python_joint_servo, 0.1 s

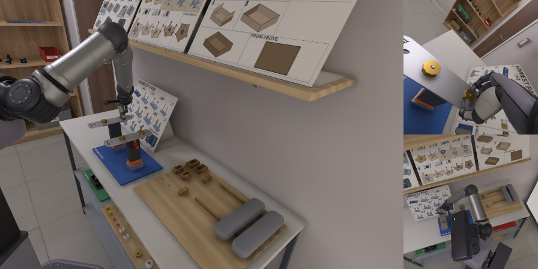R joints 137 33 7 107 21 -5 -78, 514 -185 170, 0 1 -100, 84 55 0, 11, tips 13 22 90, 14 55 92, 5 36 57, -8 34 51. Torso joints 820. Base. Camera -466 -669 655, 88 9 -47, 13 -99 5
arm.servo_j([2.385, 0.582, 0.125, 1.872, 0.372, -0.093, -1.369])
arm.gripper.move(0.011)
arm.move_thumb(0.013, 0.022, 0.090)
arm.move_index(0.014, 0.055, 0.092)
arm.move_middle(0.005, 0.036, 0.057)
arm.move_ring(-0.008, 0.034, 0.051)
torso.move(0.820)
base.move(0.000, 0.000, 0.000)

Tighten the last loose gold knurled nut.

arm.servo_j([2.413, 0.416, 0.152, 2.029, 0.789, 0.411, -1.041])
arm.gripper.move(0.000)
arm.move_thumb(0.015, 0.030, 0.087)
arm.move_index(0.016, 0.046, 0.088)
arm.move_middle(0.005, 0.036, 0.055)
arm.move_ring(-0.008, 0.034, 0.050)
